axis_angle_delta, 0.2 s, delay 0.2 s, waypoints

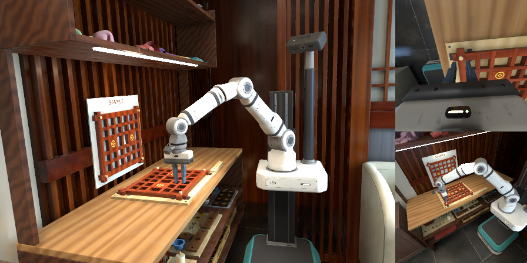R 544 -408 80, 0 0 -100, -5 -100 0, 22. Base. Camera 1615 -16 455, -95 -27 -15, -27 96 -5

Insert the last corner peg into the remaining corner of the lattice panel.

position: 0.0 0.0 0.0; rotation: 0.28 -0.01 -0.96 0.3
base: 3.7 0.0 -1.5
